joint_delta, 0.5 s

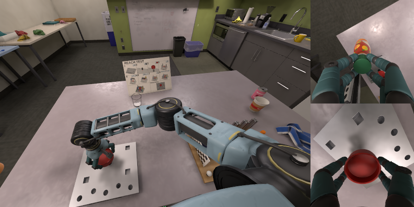R joints 73 -4 -94 73 -106 82 132, 417 104 858, 0 0 -100, -60 80 0, 65, tips 19 -40 131, 19 41 131, -19 43 131, -19 -41 131. L joints 113 65 -93 71 -87 110 -35, 491 471 1146, 0 0 -100, 74 -67 0, 16, tips 19 16 130, 19 -16 130, -19 -13 130, -19 12 130. Torso joints 722. Base. Camera 129 -32 1425, 64 -31 -71, -43 -90 0

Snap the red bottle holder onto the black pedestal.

R491500492497493490500486t499523496i503461490m503461491r503538491 L502500501500500502501485t499475487i505536476m506528483r506471482 B500500500
